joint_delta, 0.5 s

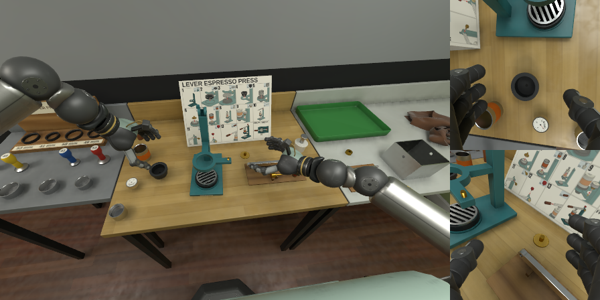R joints -7 61 -9 127 -26 -13 136, 537 -200 145, 71 58 -41, 69 -69 21, 97, tips 0 -58 145, 23 56 147, 0 56 147, -23 57 147. L joints 80 53 -65 109 -84 0 137, 555 189 203, 22 -34 -91, -96 8 -27, 90, tips 0 54 145, 23 -52 147, 0 -53 147, -23 -53 147. Torso joints 776. Base. Camera 133 -10 642, 67 -8 -74, -13 -99 0

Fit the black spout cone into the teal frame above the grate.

R500498502500498500499501t500500500i500500500m500500500r500500500 L770322122403505552584501t500500500i500500500m500500500r500500500 B500500500
